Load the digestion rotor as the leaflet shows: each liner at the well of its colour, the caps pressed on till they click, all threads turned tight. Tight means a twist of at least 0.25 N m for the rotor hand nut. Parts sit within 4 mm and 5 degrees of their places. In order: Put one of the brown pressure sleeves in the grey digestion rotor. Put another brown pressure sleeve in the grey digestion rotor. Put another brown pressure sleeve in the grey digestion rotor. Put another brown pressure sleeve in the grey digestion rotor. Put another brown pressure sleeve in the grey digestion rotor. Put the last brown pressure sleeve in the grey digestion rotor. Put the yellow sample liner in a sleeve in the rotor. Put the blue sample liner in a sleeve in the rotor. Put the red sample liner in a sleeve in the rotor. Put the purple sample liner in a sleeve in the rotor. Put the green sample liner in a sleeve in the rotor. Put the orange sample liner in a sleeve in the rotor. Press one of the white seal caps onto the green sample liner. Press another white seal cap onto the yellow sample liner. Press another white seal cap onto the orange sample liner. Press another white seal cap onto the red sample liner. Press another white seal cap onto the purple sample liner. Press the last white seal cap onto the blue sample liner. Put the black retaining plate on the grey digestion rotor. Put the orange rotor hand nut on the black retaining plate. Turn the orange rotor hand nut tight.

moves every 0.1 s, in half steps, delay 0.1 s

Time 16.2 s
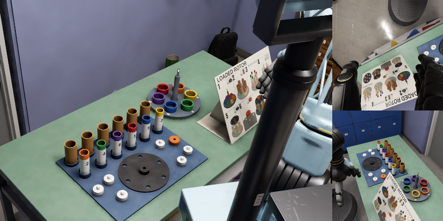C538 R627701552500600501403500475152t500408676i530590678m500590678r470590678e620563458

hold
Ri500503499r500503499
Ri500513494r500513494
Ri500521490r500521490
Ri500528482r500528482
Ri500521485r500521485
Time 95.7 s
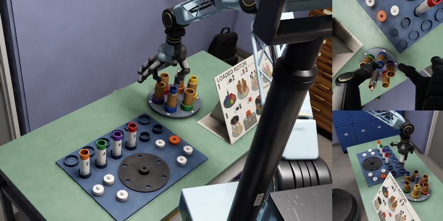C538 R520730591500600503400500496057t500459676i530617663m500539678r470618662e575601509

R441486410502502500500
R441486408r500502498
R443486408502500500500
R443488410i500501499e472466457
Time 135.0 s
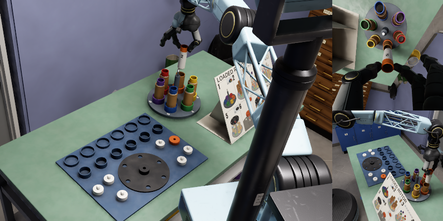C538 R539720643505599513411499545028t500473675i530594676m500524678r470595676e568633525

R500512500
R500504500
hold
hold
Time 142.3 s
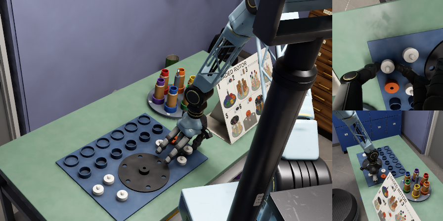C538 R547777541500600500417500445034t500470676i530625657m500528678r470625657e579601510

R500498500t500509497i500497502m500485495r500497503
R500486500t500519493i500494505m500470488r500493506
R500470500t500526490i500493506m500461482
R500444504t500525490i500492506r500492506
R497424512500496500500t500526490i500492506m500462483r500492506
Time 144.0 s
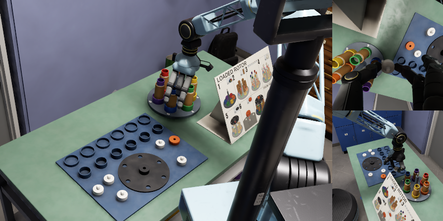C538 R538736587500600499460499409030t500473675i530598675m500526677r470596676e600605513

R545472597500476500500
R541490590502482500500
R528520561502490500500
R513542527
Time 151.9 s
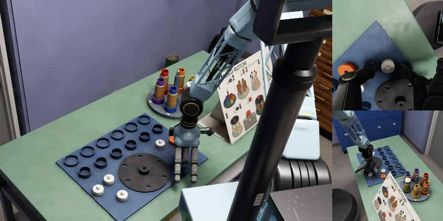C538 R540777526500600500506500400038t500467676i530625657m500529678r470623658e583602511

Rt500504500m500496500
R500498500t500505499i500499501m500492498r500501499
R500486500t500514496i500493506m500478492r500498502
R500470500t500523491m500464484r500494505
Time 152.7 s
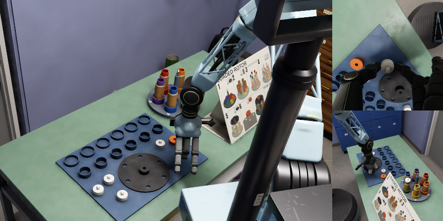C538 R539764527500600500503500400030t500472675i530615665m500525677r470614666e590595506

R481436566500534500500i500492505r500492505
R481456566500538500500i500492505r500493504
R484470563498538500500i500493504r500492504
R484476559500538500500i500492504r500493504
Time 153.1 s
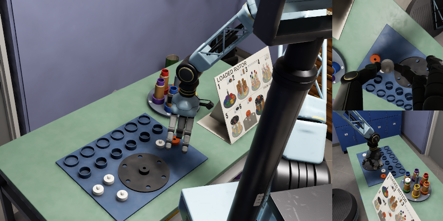C538 R536751541500600500478500402030t500472675i530606671m500525677r470605671e595591502

R487478555500540500500r500494503
R489478555500540500500i500494503r500494503
R490476557500538500500i500494502r500496502
R493476556502538500500
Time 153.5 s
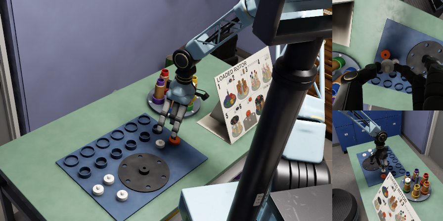C538 R533747553500600499451499413030t500472675i530599675m500525677r470598675e593592503

R495476556502540500500i500497501r500497501
R497476556502540500500
R498476558500538500500
R500476556500538500500
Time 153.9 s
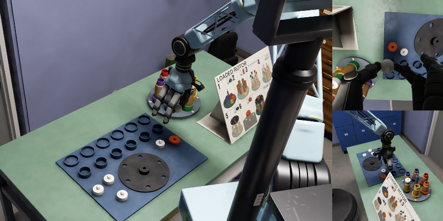C538 R532742565500600500428499430030t500472675i530595676m500525677r470594677e591593504

R503476555500538500500
R505476555502538500500
R507476555502540500500
R508476557500540500500
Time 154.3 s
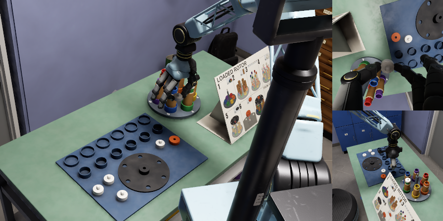C538 R532736576499600500412499453030t500472675i530595676m500525677r470594677e589595505

R511476555500538500500
R515476556500538500500
R517474554502538500500
R517476554502540498500
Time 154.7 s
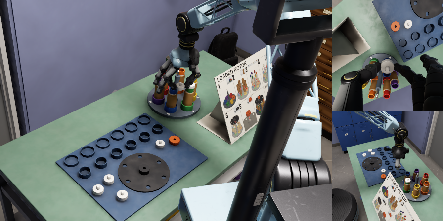C538 R534731588499600499402499481030t500472675i530595676m500525677r470594677e587597507

R517476554500540498500
R517478552500538500500
R523476553502538500500
R525476553502538500500
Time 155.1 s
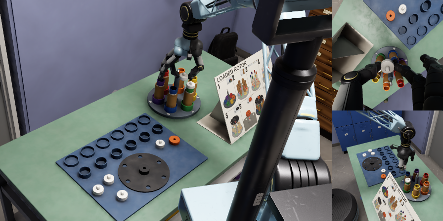C538 R538726599499600500400499509030t500472675i530595676m500525677r470594677e584600509

R523476551500538500500
R523478551500540500500
R523478553502540500500
R527482555502538500500
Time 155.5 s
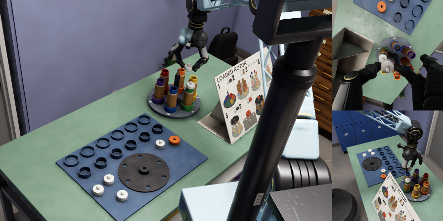C538 R543721610499600500407499538030t500472675i530595676m500525677r470594677e583604512

R530490561500538500500
R536504568500538498500
R532538565500534500500
R525570555502526500500
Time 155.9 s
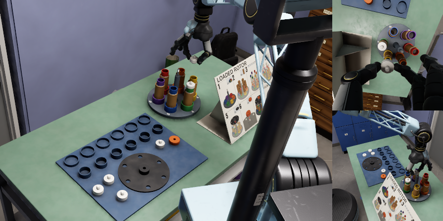C538 R550721624499600500421499562030t500472675i530595676m500525677r470594677e581612517

R515580534502516500500
R507570513
R500548500
R500532498
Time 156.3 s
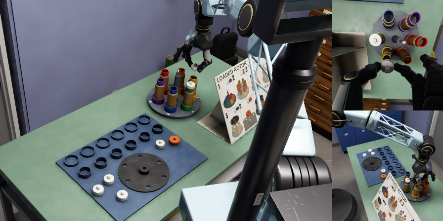C538 R552736630499600500428499570030t500472675i530595676m500525677r470594677e581626524

R500520500
R500512498
R498506498
hold
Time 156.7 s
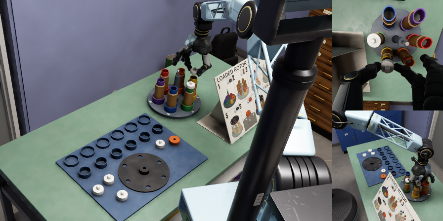C538 R552740630499600501428499569030t500472675i530595676m500525677r470594677e580628525

R500500500
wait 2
R502506498498500500500
R502514498496500500500
R502520498
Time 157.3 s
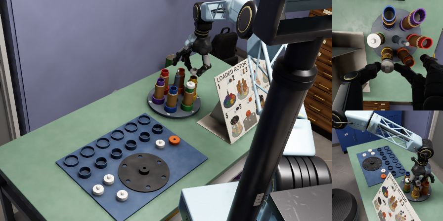C538 R552740630499600501428499569030t500472675i530595676m500525677r470594677e580629525

R500518500
R500516500
R500518500
R500524500
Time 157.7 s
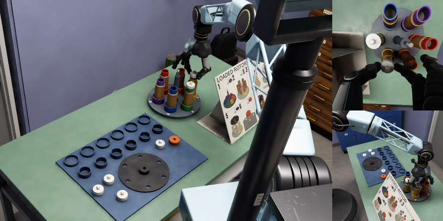C538 R553744629499600499428500569030t500472675i530595676m500525677r470594677e580632526

R500526500
R500528498
R500532498498500500500
R500532498
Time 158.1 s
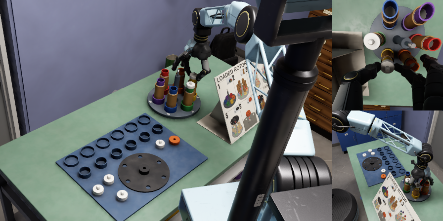C538 R553746630499600500428499569029t500472675i530595676m500525677r470594677e580633527

R500528498
R500516498
R500502498
R500492498
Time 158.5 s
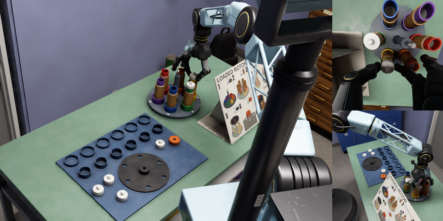C538 R553746630499600500428500569029t500472675i530595676m500525677r470594677e580634527

R500486498
R500486498
hold
hold
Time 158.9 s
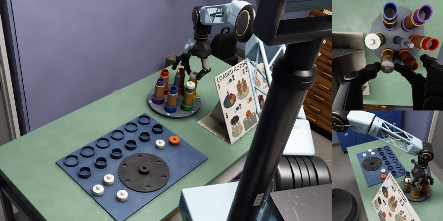C538 R553744629499600499428500569030t500472675i530595676m500525677r470594677e580632526

R502498500
hold
hold
R500506500t500519493m500470488
R500510500t500507498m500489497
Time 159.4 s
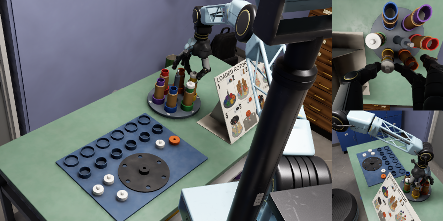C538 R553744630499600499428500569030t500472675i530595676m500525677r470594677e580632526

R500510500t500499500m500500501
R500500498m500501500
R500486498t500499500
R500470498m500500499
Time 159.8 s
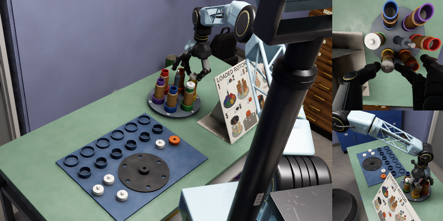C538 R553745629499600499428500569034t500470675i530595676m500528678r470594677e580633526

R498442498500496500500t500497499m500502499e509470489
R495420489500490500500t500493500i500510495m500507500r500510495
R489416471502478498500t500489500i500517491m500511500r500519489
R481430452502464496500t500487501i500517491m500513501r500523487
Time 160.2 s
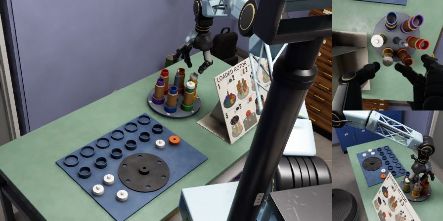C538 R552733628499600499425500566041t500467675i530599674m500531677r470598675e581626524

R476456441504456496500i500516490r500519487
R477482444504454496500i500514490m500506500r500513490
R479500446502454498500i500511491m500503500
R479506448502454498500i500507494r500507494
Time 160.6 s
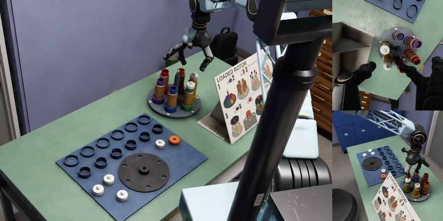C538 R547725616501600504408500539062t500456676i530619662m500542678r470618663e583610516

R479510448504454498500i500504497
R479512448506454501500
R479514450506454501500
R481514450504454500500
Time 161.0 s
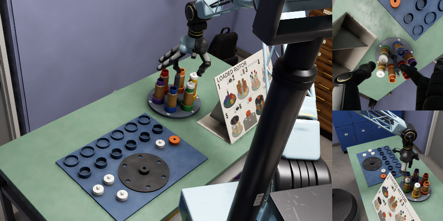C538 R543727605500600508400500505064t500455676i530624658m500543678r470623658e585601510

R481516450504454500500i500502498
R481516450504454500500
R481516450504454502500
R481514452506454503500
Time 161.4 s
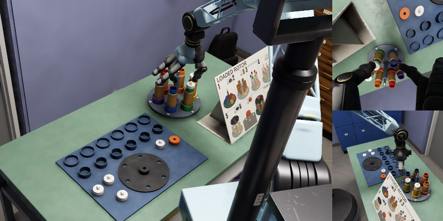C538 R539731595497599511404501471064t500455676i530623659m500543678r470624658e588596506

R481514450506454503500
R481516450504456504500
R481516450504456504500
R481514452504454504500
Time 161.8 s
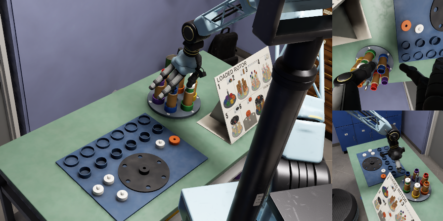C538 R534734585491599513419500441064t500455676i530623659m500543678r470624658e593593504

R479514450504454504500
R481516452501454506500
R481516452501454506500
R481516452501454506500
